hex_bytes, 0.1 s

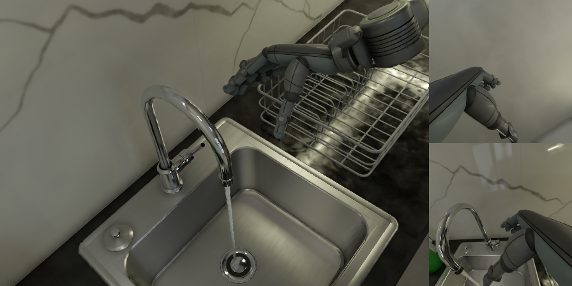R 31 501 477, -58 71 -39, -59 -4 81, 114, tips 18 -13 147, 25 124 148, 5 125 149, -15 125 145, -33 123 122. L -43 413 -500, -99 -14 9, 8 8 99, 114, tips 18 13 147, 25 -124 148, 5 -124 149, -15 -125 145, -33 -123 122. Camera 1624, -6 78 62, 100 8 0

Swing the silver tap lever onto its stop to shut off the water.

7AE7BB8908537CC745000800800800800800800800800800800800800800800800800800800800800800000800800800800800800800800800800800800800800800
